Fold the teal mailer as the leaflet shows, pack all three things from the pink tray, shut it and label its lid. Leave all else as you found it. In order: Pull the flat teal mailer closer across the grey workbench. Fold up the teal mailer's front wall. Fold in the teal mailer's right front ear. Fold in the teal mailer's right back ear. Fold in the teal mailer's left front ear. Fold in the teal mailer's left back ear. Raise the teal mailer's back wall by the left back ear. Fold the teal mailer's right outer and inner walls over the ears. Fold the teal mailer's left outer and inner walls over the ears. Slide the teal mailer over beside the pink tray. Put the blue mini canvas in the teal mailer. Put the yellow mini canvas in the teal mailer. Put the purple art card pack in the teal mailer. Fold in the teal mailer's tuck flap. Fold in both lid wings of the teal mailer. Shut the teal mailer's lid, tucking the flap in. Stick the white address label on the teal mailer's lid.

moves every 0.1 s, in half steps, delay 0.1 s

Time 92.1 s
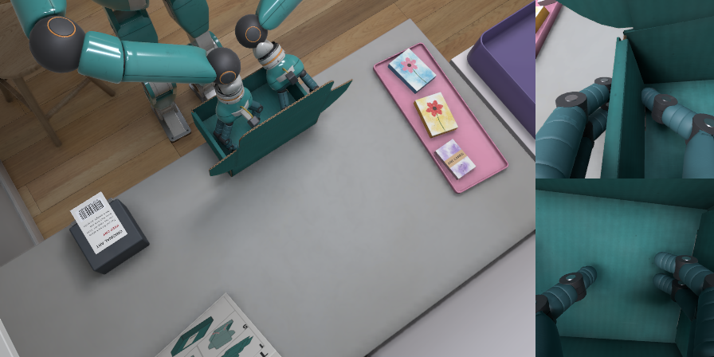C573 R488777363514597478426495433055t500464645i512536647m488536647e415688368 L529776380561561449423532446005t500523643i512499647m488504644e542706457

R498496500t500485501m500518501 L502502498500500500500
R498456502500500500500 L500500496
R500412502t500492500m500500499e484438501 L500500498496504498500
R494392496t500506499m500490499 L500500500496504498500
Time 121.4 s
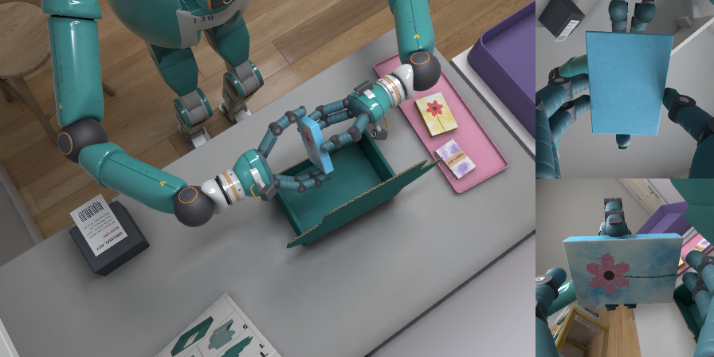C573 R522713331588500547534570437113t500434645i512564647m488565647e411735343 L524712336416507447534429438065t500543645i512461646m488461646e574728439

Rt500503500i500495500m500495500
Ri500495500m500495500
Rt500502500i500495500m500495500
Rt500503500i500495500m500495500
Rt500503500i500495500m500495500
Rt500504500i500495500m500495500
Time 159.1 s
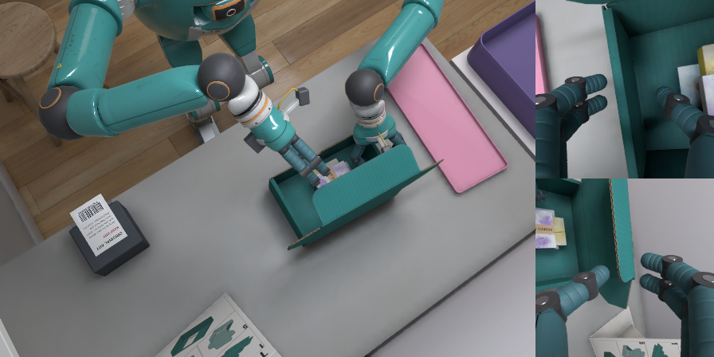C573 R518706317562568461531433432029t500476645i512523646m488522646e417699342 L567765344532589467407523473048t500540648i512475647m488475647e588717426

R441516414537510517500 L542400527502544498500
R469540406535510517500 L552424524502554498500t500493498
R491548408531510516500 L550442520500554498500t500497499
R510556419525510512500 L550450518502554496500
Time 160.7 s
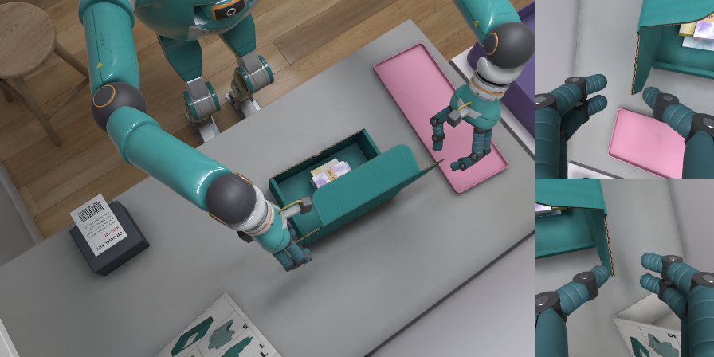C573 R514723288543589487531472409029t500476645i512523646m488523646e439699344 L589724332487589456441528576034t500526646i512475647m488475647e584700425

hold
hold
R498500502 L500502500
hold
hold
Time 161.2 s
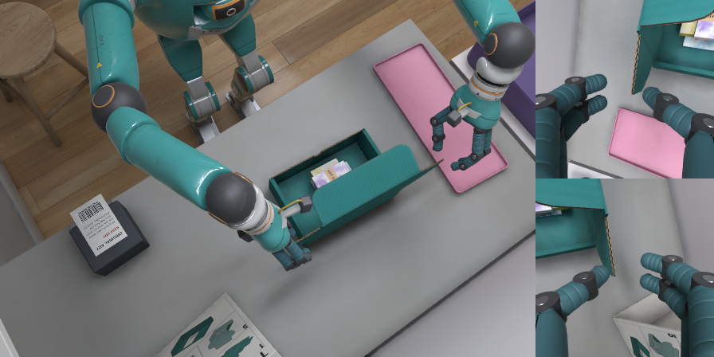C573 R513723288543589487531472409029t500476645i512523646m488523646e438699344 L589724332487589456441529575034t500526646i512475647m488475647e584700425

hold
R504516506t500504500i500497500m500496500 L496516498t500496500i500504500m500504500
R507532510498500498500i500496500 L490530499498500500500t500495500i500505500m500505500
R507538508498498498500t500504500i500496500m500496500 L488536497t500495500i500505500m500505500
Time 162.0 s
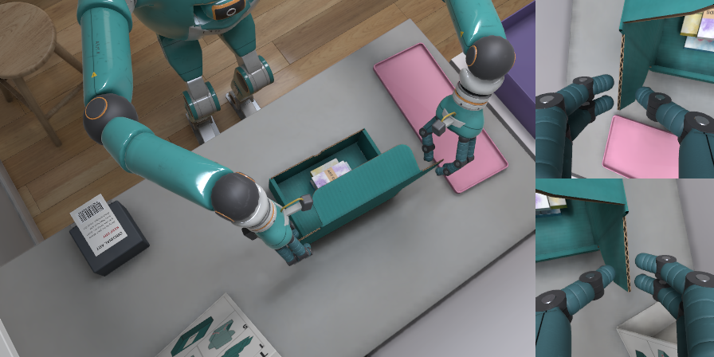C573 R516733291545588486532469410017t500483645i512517646m488516646e433705341 L585734331488588455441530575019t500518646i512482647m488482647e588706428

Rt500504500i500496500m500496500 Lt500495500i500505500m500505500
R500500500t500504500i500496500m500496500 Lt500495500i500505500m500505500
Rt500504500i500496500m500495500 Lt500495500i500505500m500505500
Rt500504500i500496500m500495500 Lt500495500i500505500m500505500
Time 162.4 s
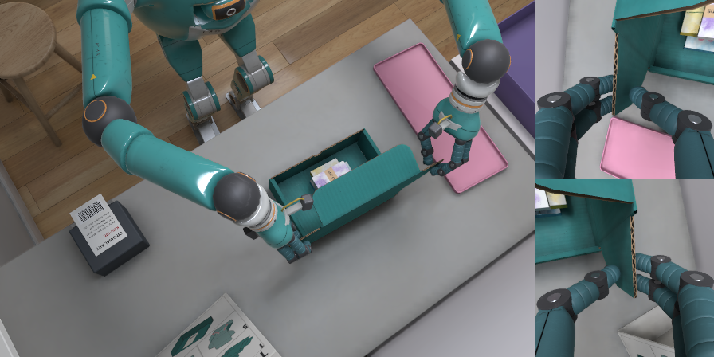C573 R516735292545588486532469410008t500487645i512513646m488512646e432707341 L585736331488588455441530575007t500512646i512488647m488488647e588707428

Rt500504500i500496500m500495500 Lt500495500i500505500m500505500
Rt500505500i500496500m500495500 Lt500495500i500505500m500506500
Rt500499500i500496500m500499500 Lt500496498i500503498m500504498
R500500500500502500500i500495500m500500499 L498502500500496500500t500488493i500510495m500510495
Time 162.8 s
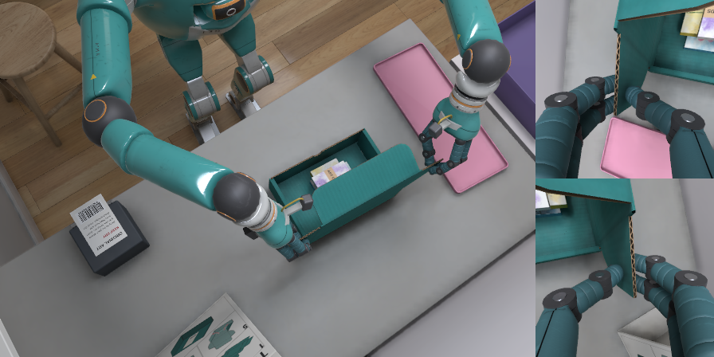C573 R516735292545588486532470410001t500490646i512509647m488509647e432707341 L585735331488588455441530575001t500509646i512491648m488491648e588707428

R498500506506514504500t500506498i500497499m500495498 L494502504506486504500t500480488i500516491m500516491
R499500512514526505500t500516493i500493496m500489495 L491500509511474509500t500478487i500517492m500518491
R499500514517532507500t500523488i500487493m500483492 L489498509513468511500
R499498514519534507500t500523487i500485492m500480490 L489498509515468513500
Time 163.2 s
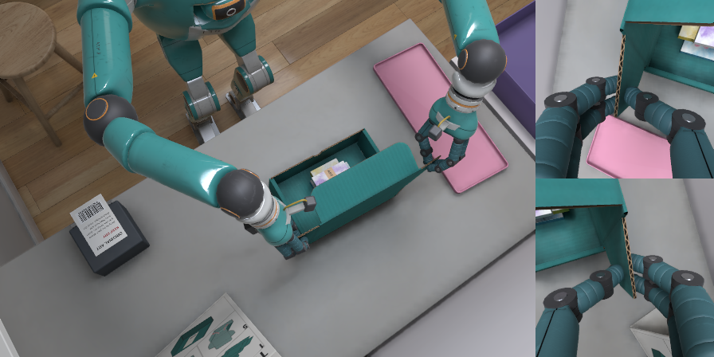C573 R515735293541590486520477405000t500492645i512507646m488509647e433706341 L584736332490590458430524567000t500507644i512493646m488492646e588706428

R499498514518532505500 L487498509513468513500m500518491
R501498516518532503500t500521488m500479490 L484498507511466513500
R503498516518532501500 L484500507511468515500
R503498518518532499500 L484498505509468517500
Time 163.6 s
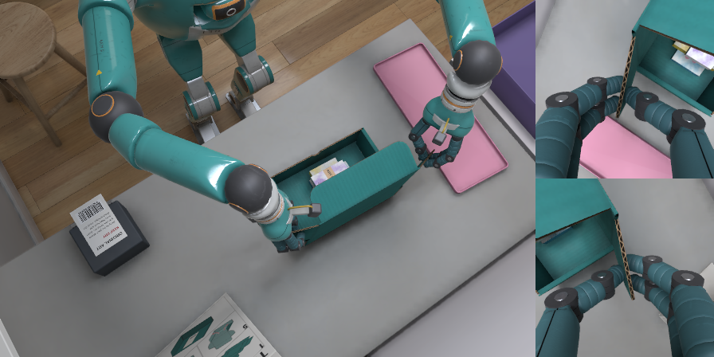C573 R515735296534593489496490401000t500493645i512506645m488509647e436704342 L582736335491593465414511549000t500507645i512494645m488491647e586705426

R505498518518534499500 L482498503509468517500
R507498516518534497500 L482498503507468517500
R509498515518532495500 L482498503505466518500
R509498515518532495500 L482500501503466518500
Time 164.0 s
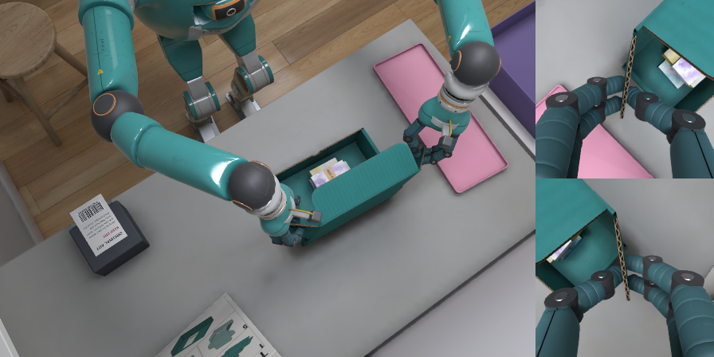C573 R515735299533594493471503404000t500493645i512506646m488508646e437704342 L579736336488594468404497527000t500507645i512494646m488492646e585704425

R509498515517532493500 L484500501503468518500e504496506
R509498517517532491500 L484500501501468518500
R509500515515532491500m500482492 L484500499499468518500
R509500513513534489500 L484500499497468518500
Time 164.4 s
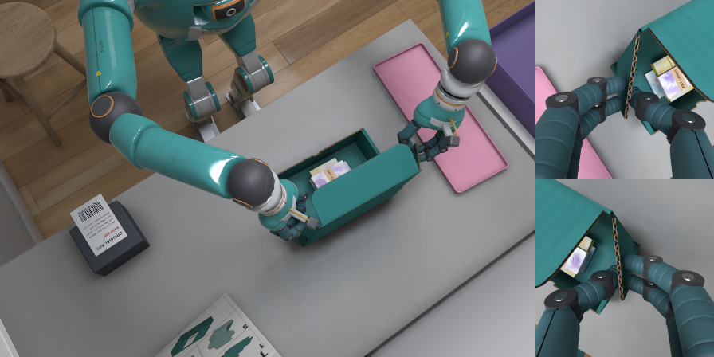C573 R516734302537593496449516415000t500492645i512506646m488507646e436705342 L576736336485593466401484502000t500508645i512494645m488493646e587704427

R509500515511534485500 L482502499495468518500i500514493
R509502517509532483500 L482504501491468517500
R505504520504530480500 L480504505485468513500
R504506524500530478500e443512494 L481508507481468511500
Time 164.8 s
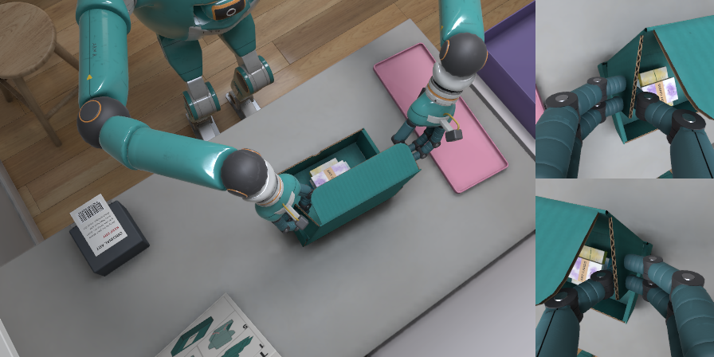C573 R518735305545589492432528432000t500492646i512506645m488506646e430707341 L572736337483589458406472479000t500508645i512494645m488493645e590706431

R502508526496528476500 L481510509477472510500i500513494m500515493
R500512526490524475500 L481512513474476506500
R494518529482518473500 L481518519470482498500
R490522531476510476500 L482522523467490492500
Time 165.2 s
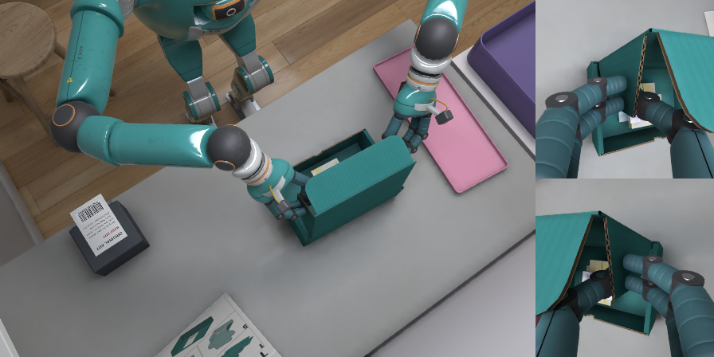C573 R518737310556579476426536444000t500491646i512506645m488506646e417710340 L568738339489579440413463467000t500509646i512494645m488493645e597709441

R488526531472504478500t500524486i500487494m500484493 L484526525467496486500
R486530529470500480500 L486530527467500484500
R486532527468496480500 L486532525467502482500
R486534523469496482500 L488534523468502480500
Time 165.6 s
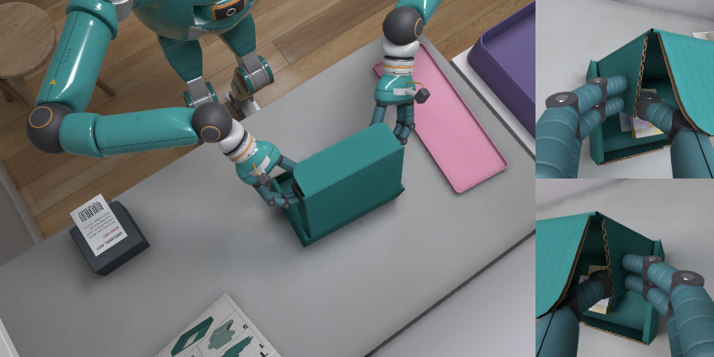C573 R515742316566563459429534438000t500491646i512506645m488507646e404715341 L564743345499562422410466474000t500509646i512495645m488493645e602713454

R488536521469496482500 L490536521468502480500
R489534519471498482500 L491534519471502482500t500476486i500512495m500515494
R493522513481498487500 L495522510481502489500
hold
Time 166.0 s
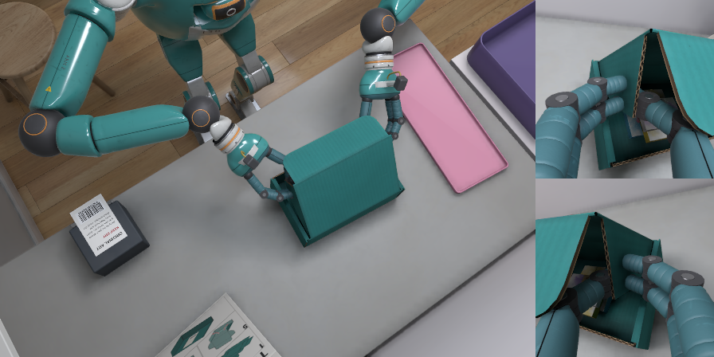C573 R513748321573544447434526430000t500491646i512506645m488507646e397724343 L562750350505544410405474482000t500509646i512494645m488493645e604721461

L500500498
hold
Rt500523487i500489495m500486494 Lt500481489i500509496m500511495
Rt500519490i500492497m500488496 L500502498t500493497i500503499m500504499
Rt500517491i500494498m500490497 L498504500t500501500i500499500m500499500
Rt500515492i500496498m500492497 L498506500t500502500i500498500m500498500
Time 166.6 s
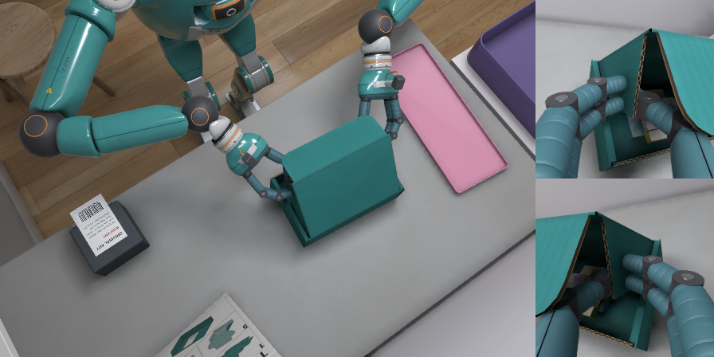C573 R513748321573543447434525429000t500491646i512506645m488507646e396725343 L562750350505543410405474482000t500509646i512494645m488493645e604723462

Rt500514493i500496499m500493498 L498508500t500503499i500497500m500496500
Rt500513494i500497499 L498508500t500504499i500496500m500496500
Rt500512494i500497499m500494498 L497502508502500498500t500512500i500486501m500486501
Ri500498499 L485490539512504495500t500519500i500475500m500475500
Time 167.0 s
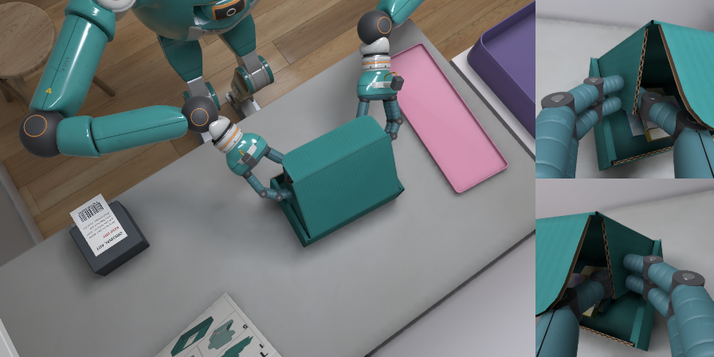C573 R513748321573543447434526429000t500490646i512507646m488507646e396725343 L561751350505543410405474483006t500513645i512491646m488489645e604724462

Rt500511494 L481476570523508492500t500521500i500472500m500468499
Rm500495499 L517470567533512487500i500483500m500482500
L560470552541516487500i500493500m500495500
Rt500511495i500499500 L574460530545520487500t500503500m500503501
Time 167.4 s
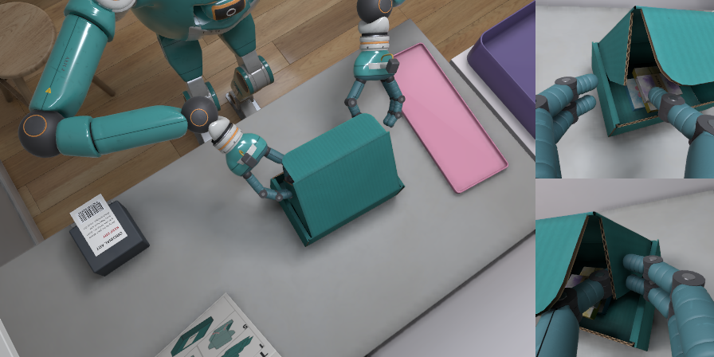C573 R513748321574543447434526429000t500490646i512506645m488508646e396726343 L561747362503556417403483484054t500534646i512465646m488461646e605713469

L565446513547526484500
L534440495537538487500
Rm500495499 L504440480522552494500e493484454
L486444469510560499500e492492448
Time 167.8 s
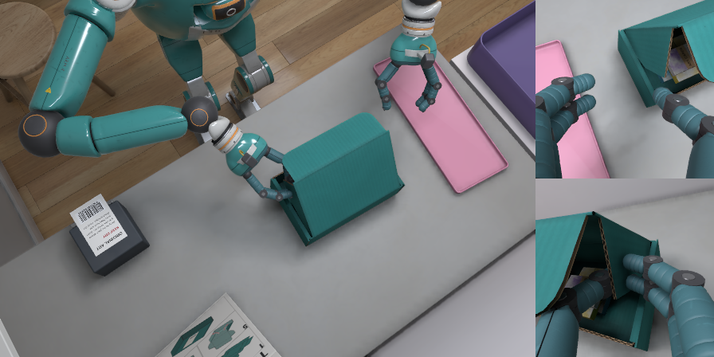C573 R513748321574543447434526429000t500490646i512507646m488508646e396725343 L574737365497579438400496501056t500537646i512464646m488463647e603703470

L479446465504564502500e489498439
L475450462502564502500
L471454460502562502500
L458468453502560504500
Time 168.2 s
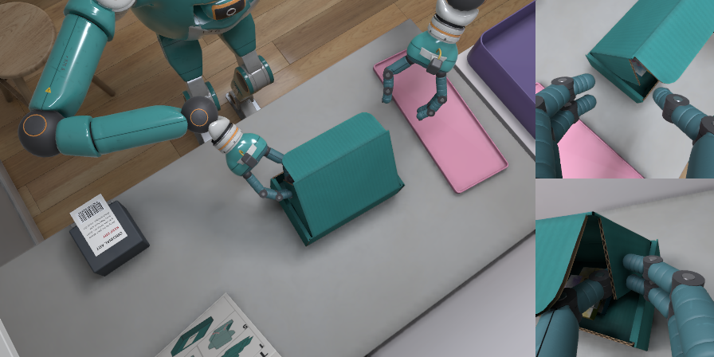C573 R513748321574543447434526429000t500490646i512507646m488508646e396725343 L570725358470582451411495546056t500537646i512464646m488464647e601703456

L439490440502558506500
L425508431503556508500
L421518430503552508500
L421532434502546506500
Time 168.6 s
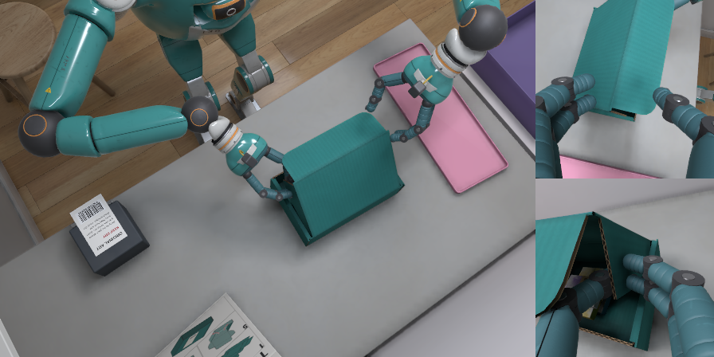C573 R513748321574543447434526429000t500490646i512507646m488508646e396725343 L557722346448580471440489579056t500537646i512464646m488464647e590704432

L422550446502536504500
L441546464502522504500
L475524484
L498504496
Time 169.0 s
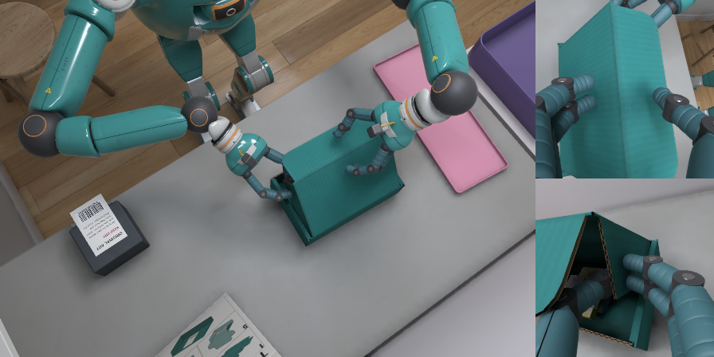C573 R513748321574543447434526429000t500490646i512506646m488508646e396725343 L540730335439579489465485592056t500537646i512464646m488464647e573707413

L502500500
hold
hold
Rt500506498i500499500m500498500 L500508504
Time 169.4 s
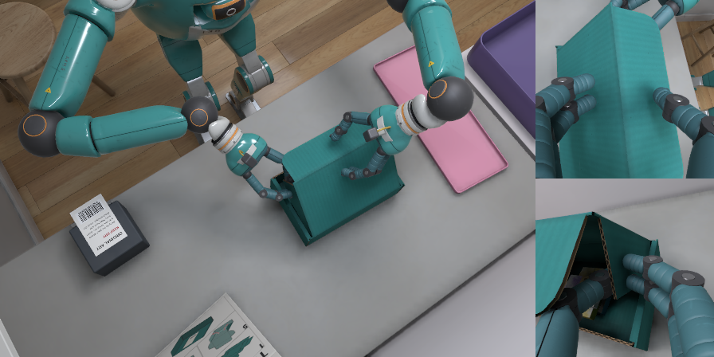C573 R513748321574543448434526429000t500490646i512506646m488508646e396725343 L540731335439578489465485592056t500537646i512464646m488464647e573707412

Rt500501500i500500501m500499500 L499514510498498498500
R502502500t500499500i500502500m500502500 L499518514498496498500
R502504502t500498499i500503500m500503500 L499516514498496498500
R500506502t500496499i500505500m500504500
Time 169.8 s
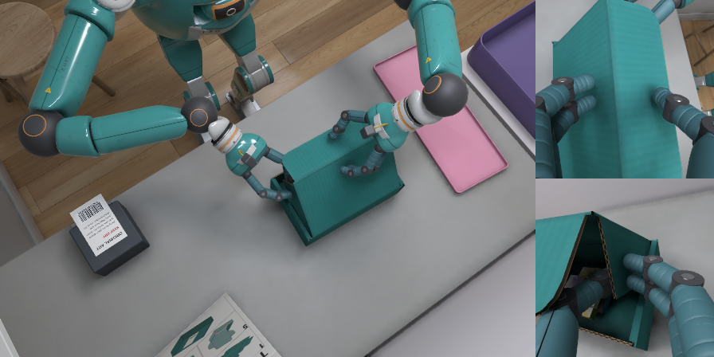C573 R513749321574542447435526429002t500489647i512507646m488509646e396725343 L539734337440579487463487592056t500537646i512464646m488464647e577709415

R500506504t500492499i500509500m500508500 L500502502500498500500
R500504502t500487500i500514501m500516500 L500502500
R496502506500500502500m500512500 Lm500501500
R474490534505496512500i500508500m500507500 L498504502498500500500
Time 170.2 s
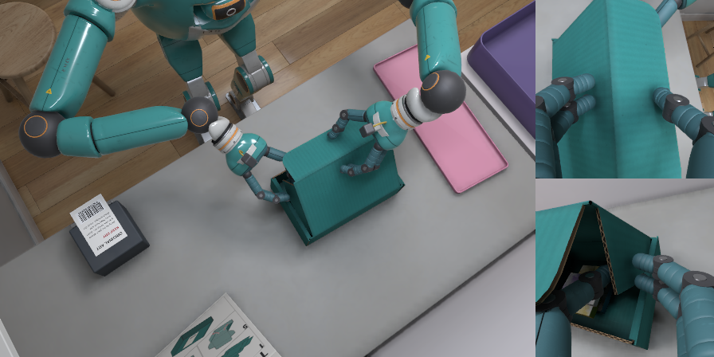C573 R513750322574543448435526429023t500479646i512518646m488520647e396726344 L539735337440579486462487592056t500537646i512464646m488463647e579710417

R450478554508494521500i500504500 L496506506496500498500
R427474522511490533500 L497508508494500496500
R414478472515486543500 L497508508494500496500m500502500
R412482446520486549500 Lm500503500
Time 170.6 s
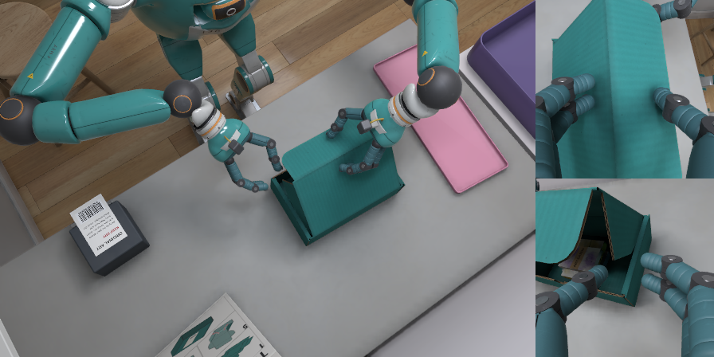C573 R500746327566560455434518427032t500475646i512523647m488524647e389716346 L539736339442579483462492592057t500537646i512464646m488462647e581711419

R422484446520484549500
R453490467515488533500e502472504
R483498491 Lm500504500e500494500
R498500500
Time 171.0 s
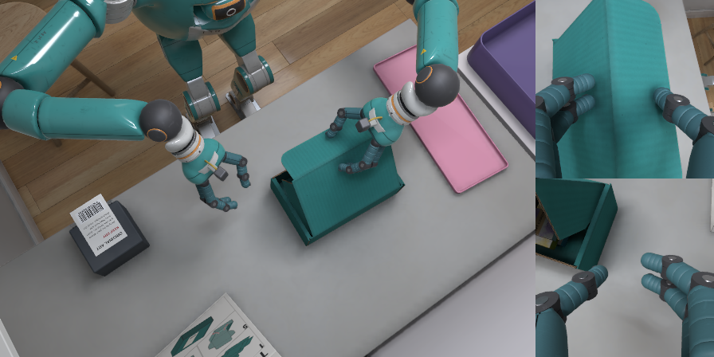C573 R486744318550581468437509423032t500475646i512524647m488524647e384705350 L539736339442580482462493592057t500537646i512464646m488463647e582712420

hold
hold
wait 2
R502500502
Lm500503499
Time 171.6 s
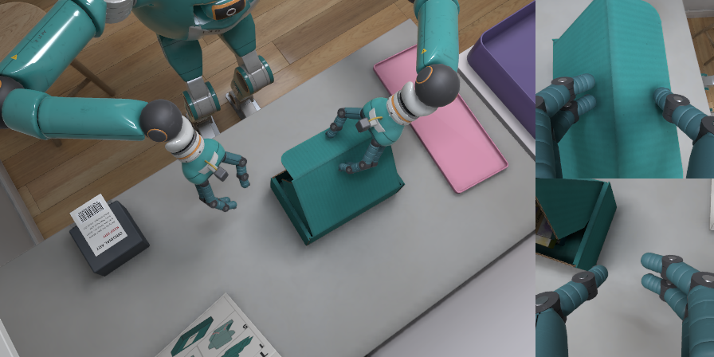C573 R486744318550581468437508423032t500475646i512524647m488524647e384705350 L539736339442580482462493592056t500537646i512464646m488464647e582711420

hold
hold
hold
L495508508487502489500t500492500i500507500m500501500
L491518517472502476500t500497499i500502500m500502500
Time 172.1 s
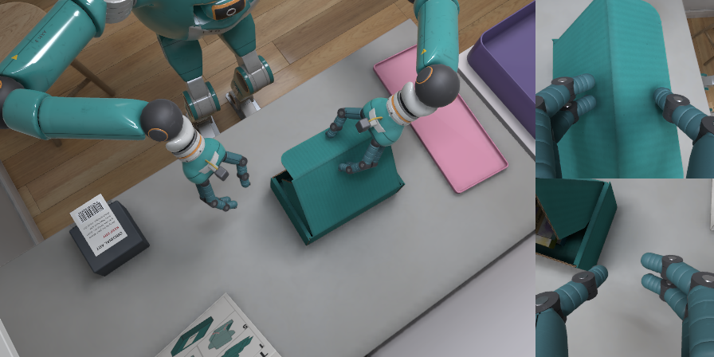C573 R486744319550581468437508423032t500475646i512524647m488524647e384705350 L539736339443580482462494592056t500537646i512464646m488464646e582711420

L491528519460502469500t500495499i500503500m500505500
L491534519449502468500m500505500
L493538517445502468500t500495500i500504500m500507500
R500500500 L495540514445502468500
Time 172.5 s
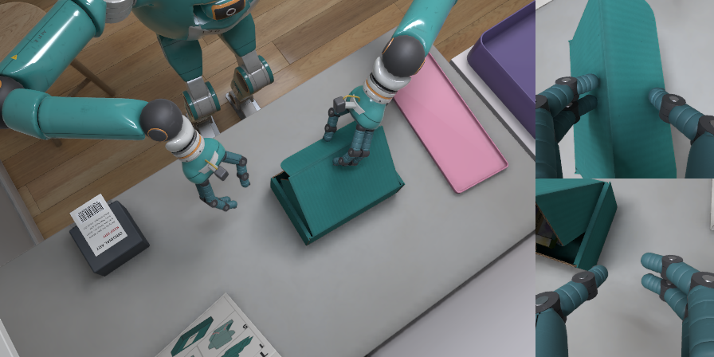C573 R486744319550581468437508423032t500475646i512524647m488524647e384705350 L537742342461581455467533588048t500532645i512467646m488466646e591712431

L497538510449502468500t500496500i500504500m500506500
L498534506454502471500t500496499i500504499m500506499
L498530504460502477500t500495499i500505499m500506499
L498528504468500480500
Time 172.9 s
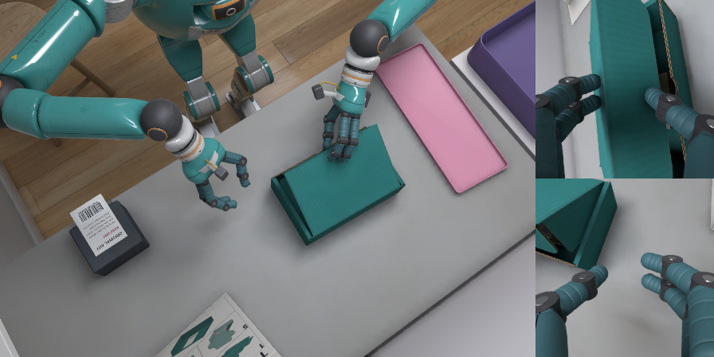C573 R486744319550581468437508423032t500475646i512524647m488524647e384705350 L536749344476565428480569569041t500528645i512470646m488470646e598717442

L498526504477500486500
L498524504483500491500i500505500
L498522504489500493500
L498518504494498494500
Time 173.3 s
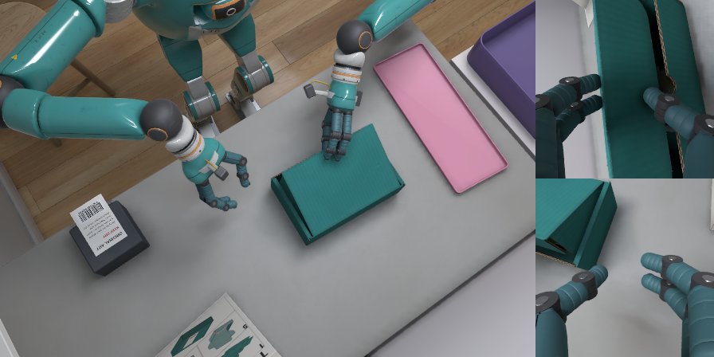C573 R486744319550581468437508423032t500475646i512524647m488524647e384705350 L535753346481554418487581557039t500527645i512471646m488471646e599724446

L500512502
Lt500497500m500504500
L502504498500500500500
hold
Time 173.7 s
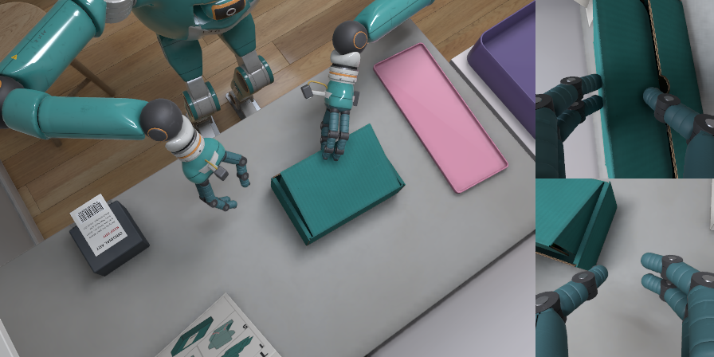C573 R486744319550581468437508423032t500475646i512524647m488524647e384705350 L535755346483553417488582555038t500527645i512471646m488472646e599726446

L502502498t500496499
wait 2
L502506498
L500512500
hold
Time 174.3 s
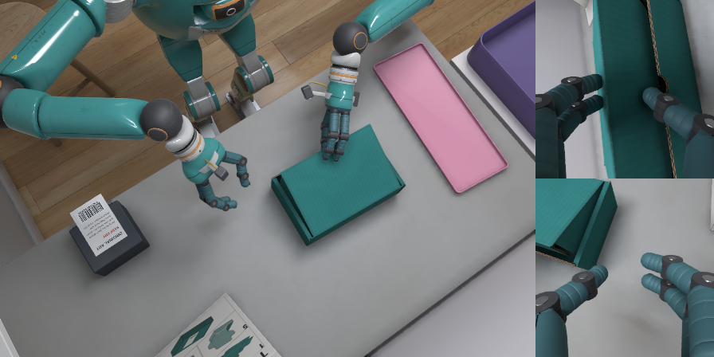C573 R486744319550581468437508423032t500475646i512524647m488524647e384705350 L535756346482553417488583555037t500526645i512472646m488472647e599726446

Li500505499m500505499
hold
hold
L498496502518494505500t500499500i500502500m500502500e495470482
L496490504537490511500t500501500i500499500m500499500
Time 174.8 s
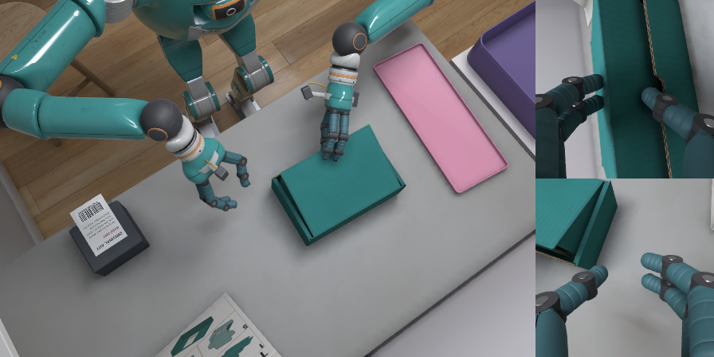C573 R486744319550581468437508423032t500475646i512524647m488524647e384705350 L535757347483554418487581557035t500525644i512473646m488473647e599727446

L494492506546492519500t500502500i500497500m500498500
L493500511548496526500t500503500i500496500m500497500
L491506513548498528500t500504500i500495500m500497500
L491510513546498529500t500509500i500493500m500495499
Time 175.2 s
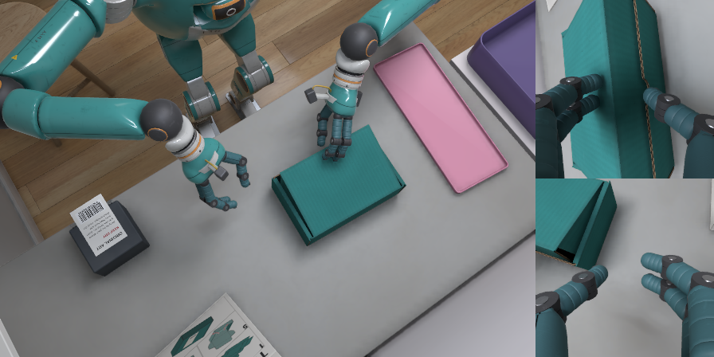C573 R486744319550581468437508423032t500475646i512524647m488524647e384705350 L534756349477576439473555579042t500527645i512470646m488467647e597718441

L491514511542498525500
L493516509538500523500t500506500
L494518504531500518500t500503501m500502500
L498520502523500514500t500502501m500504500
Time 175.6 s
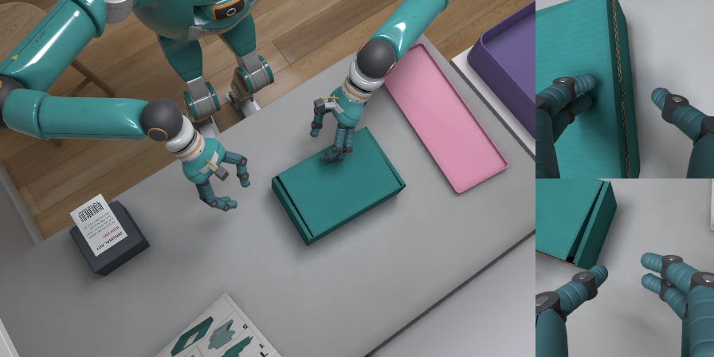C573 R486744319550581468437508423032t500475646i512524647m488524647e384705350 L532759351463585464465523591056t500535645i512464646m488459646e594718436

L500518500517500511500m500505500
L500516500515500507500m500506500
L500510500508500503500
Lm500507501
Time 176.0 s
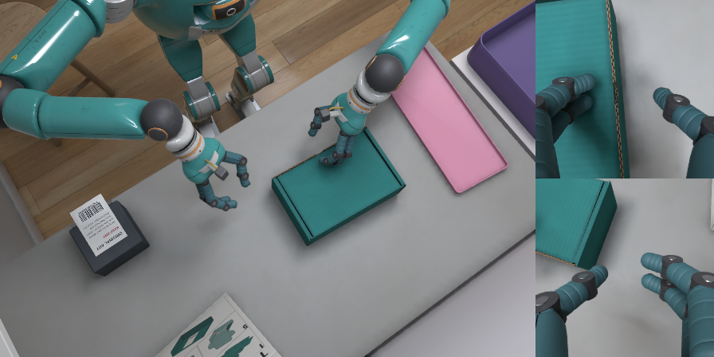C573 R486744319550581468437508423032t500475646i512524647m488524647e384705350 L532761351457586473464511593058t500537645i512464646m488460646e592720432

hold
Lm500508501
R494500496496496502500t500505500i500496500m500496500 L500510502m500508501
R459502487481482515500t500505498i500497499m500497499 L500492502m500509500
R420504476466468527500t500513496i500491498m500491498 L500470504m500509500
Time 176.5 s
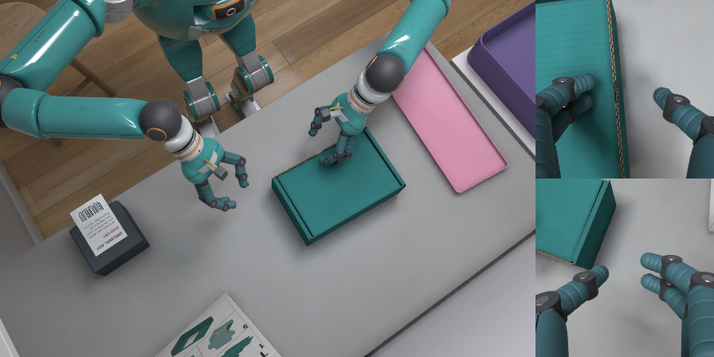C573 R485744318549581467440505420028t500477646i512522647m488523647e384705350 L532761351457586473464511593057t500537645i512464646m488461647e592720432

R402504471458460531500t500503499i500498500m500498500 L500450502
R400504473456460533500t500509497i500493498m500493498 L506448502502496502500m500498500
R402506473455460536500t500496502i500501501m500501501 L524464496509476507500m500496500e505476510
R404506471457460535500 L544484493517456515500e509482515
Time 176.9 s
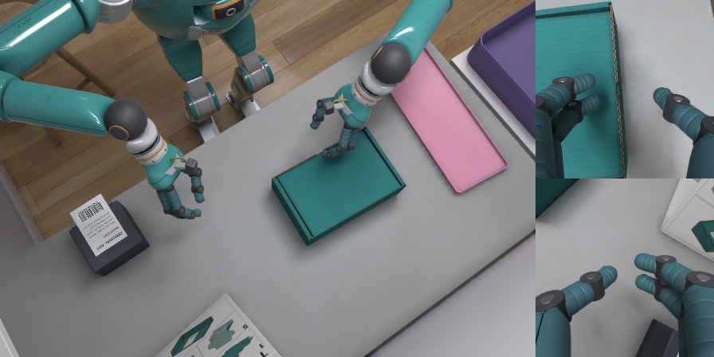C573 R463745312541579454468466412014t500485643i512516645m488517645e370701360 L533751352457586474460508591054t500537645i512464646m488468647e592716432

R404506471456460533500 L554490492519448519500
R402506471456460533500i500502501 L556490492521446516500
R400506473456460533500 L551488490521446516500m500499500
R400506471456458533500e464472581 L551490490521444516500
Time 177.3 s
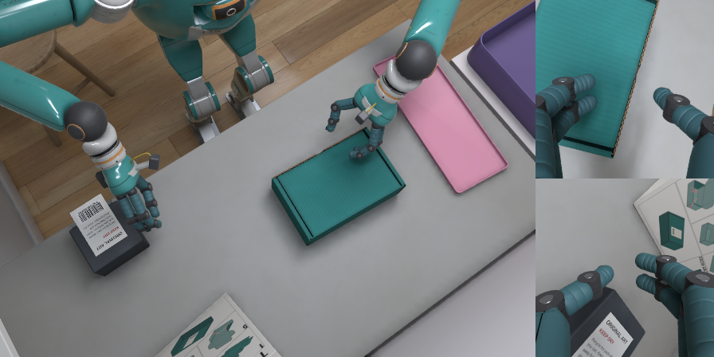C573 R442746305537571441507434425021t500480645i512518647m488519646e358696376 L545749350457585470428488569056t500537645i512464646m488465647e594713436

R402508471457458535500e472476574 L554492492519444519500
R408506473458462531500 L554490492519446519500
R443504484473478520500 L551490490521446516500
R481500493 L551490490521446516500
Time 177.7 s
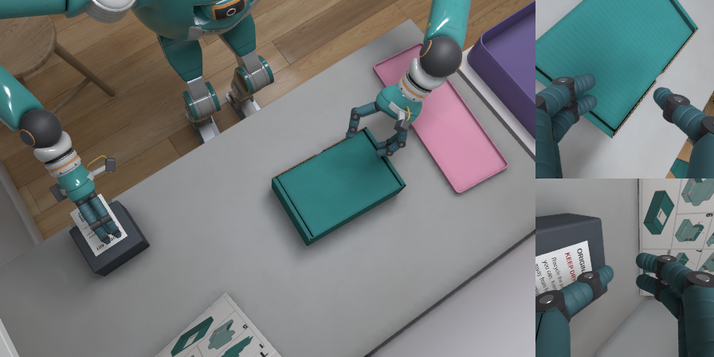C573 R421747299540561431542421455021t500480645i512519647m488519646e351689392 L556747348459585466410469530056t500537645i512464646m488464647e596712439

R498500498 L553490490521446516500
L553490490519446517500
R500500500500500500500 L552490492519444519500
R502500500 L552490492521444518500
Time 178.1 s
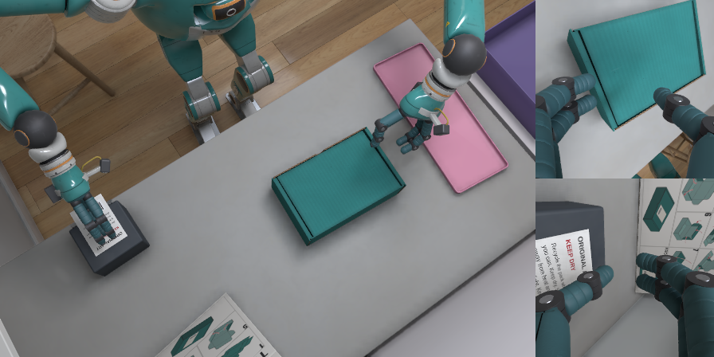C573 R420747299540560431543421456021t500480645i512519647m488519646e351689394 L568745345463585463411456486056t500537645i512464646m488464647e596709440

L551488490521446516500e493478492
L547490490519450515500
L530494494511468509500
hold
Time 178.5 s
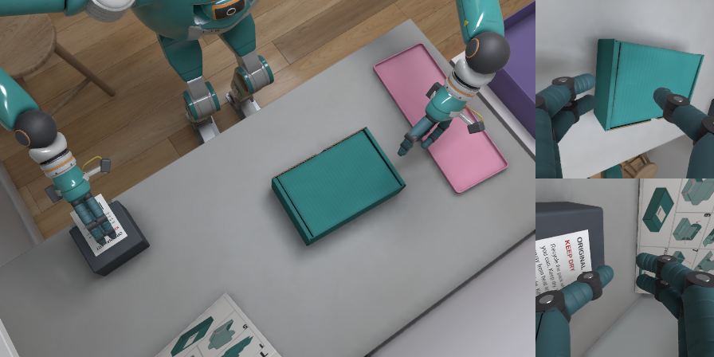C573 R420747299540560431543421457021t500480645i512519647m488519646e351688393 L579742344467586462430451448056t500537645i512464646m488464647e595706439

hold
hold
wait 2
L500498500
hold
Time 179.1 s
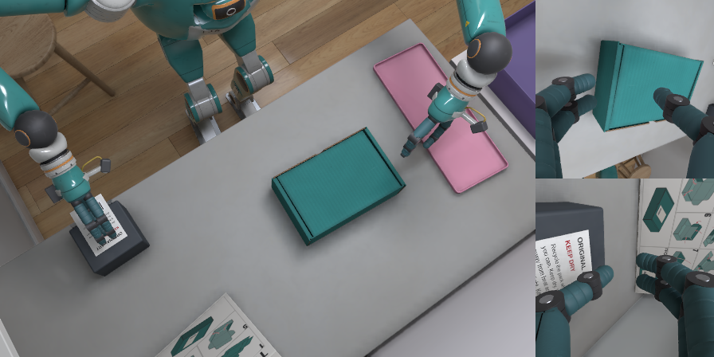C573 R420747299540560431543421457021t500480645i512519647m488519646e351688393 L579742343468586462431451447056t500537645i512464646m488464647e595706439

hold
hold
B498502496
B492509483
B484518467
